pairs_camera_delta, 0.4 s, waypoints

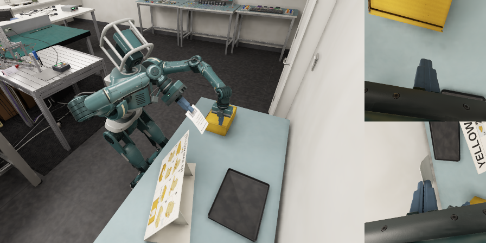R 33 -49 830, 71 69 13, -54 41 73, 0. L 226 9 1168, 3 76 64, 89 27 -36, 0. Base. Camera 926, -1 -75 -66

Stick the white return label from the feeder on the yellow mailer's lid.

R: position x=+0 y=+0 z=+0 grip=+1 | L: position x=+0 y=+0 z=+0 rotation rx=+0.1 ry=-0.6 rz=+0.5 | base forward=-2 left=+66 turn_left=-0.1
